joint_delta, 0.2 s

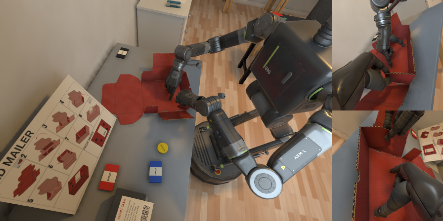R joints 19 42 -24 109 62 -71 -28, 417 -198 772, 0 -1 -100, 53 85 -1, 74, tips 15 -14 122, 15 108 123, 6 44 74, -10 40 66, -21 39 59. L joints 54 27 -71 109 53 -51 6, 403 -69 832, 7 -20 -98, -35 91 -21, 0, tips 14 -41 124, 17 -52 125, 7 -44 66, -10 -41 58, -21 -40 53. Torso joints 268. Base. Camera 651 392 1503, -19 -53 -83, -98 19 10

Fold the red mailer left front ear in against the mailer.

R485498501488503519483485t500505501i501499500m500500500r500500500l500500499 L499488492438521534452500t505472486i505526485m500500498r500500499l500499499 T499 B500500500
